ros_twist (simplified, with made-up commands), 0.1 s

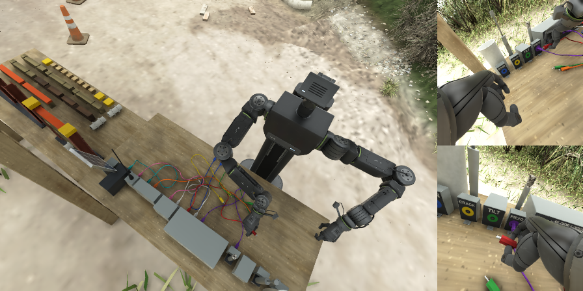R 550 104 93, 8 34 -94, 96 -28 -2, 3, tips 15 28 89, 16 49 91, 5 38 53, -8 35 47, -18 35 43. L 388 350 173, -2 -26 -96, -100 9 0, 15, tips 14 -20 90, 14 -59 91, 5 -36 62, -8 -34 55, -18 -33 50. Base. Camera 845 -17 1182, -48 -23 -85, -56 82 9

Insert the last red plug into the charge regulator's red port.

right_twist: {linear: {x: 0.015, y: -0.238, z: -0.010}, angular: {x: 0.04, y: 0.12, z: -0.58}}
right_gripper: {position: 0.000}
right_thumb: {thumb_x: 0.000, thumb_y: 0.000, thumb_z: 0.000}
right_index: {index_x: 0.000, index_y: 0.000, index_z: 0.000}
right_middle: {middle_x: 0.000, middle_y: 0.000, middle_z: 0.000}
right_ring: {ring_x: 0.000, ring_y: 0.000, ring_z: 0.000}
right_little: {little_x: 0.000, little_y: 0.000, little_z: 0.000}
left_twist: {linear: {x: 0.000, y: 0.000, z: 0.000}, angular: {x: 0.00, y: 0.00, z: 0.00}}
left_gripper: {position: 0.016}
left_thumb: {thumb_x: 0.000, thumb_y: 0.000, thumb_z: 0.000}
left_index: {index_x: 0.000, index_y: 0.000, index_z: 0.000}
left_middle: {middle_x: 0.000, middle_y: 0.000, middle_z: 0.000}
left_ring: {ring_x: 0.000, ring_y: 0.000, ring_z: 0.000}
left_little: {little_x: 0.000, little_y: 0.000, little_z: 0.000}
cmd_vel: {linear: {x: 0.000, y: 0.000}, angular: {z: 0.00}}
